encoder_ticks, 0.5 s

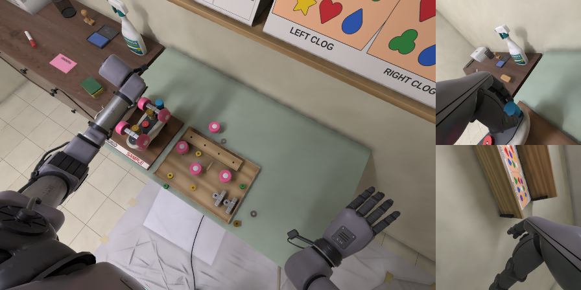R joints -26 0 136 123 21 -151, 444 -255 299, 75 -49 -44, 58 16 80, 96, tips 15 -12 123, 26 105 124, 5 106 125, -16 106 122, -40 102 103. L joints 7 37 85 4 -77 67, 463 604 165, 1 -1 -100, -40 -91 0, 23, tips 15 -25 124, 22 -64 125, 5 -63 125, -12 -43 56, -28 -40 51. Torso joints 602. Base. Head 33 69. Camera 207 30 869, 30 20 -93, 54 -84 0
1747,2052,3595,3452,2286,330,96,15,-12,123,26,105,124,5,106,125,-16,106,122,-40,102,103,2123,2471,3020,2091,1177,2807,23,15,-25,124,22,-64,125,5,-63,125,-12,-43,56,-28,-40,51,602,0,0,2048,2423,2831

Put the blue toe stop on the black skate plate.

1748,2054,3595,3452,2287,330,96,15,-12,123,26,105,124,5,106,125,-16,106,122,-40,102,103,2038,2557,3069,2254,1338,2603,8,16,-37,121,22,-58,124,5,-57,123,-12,-42,56,-27,-40,51,602,0,0,2048,2421,2830
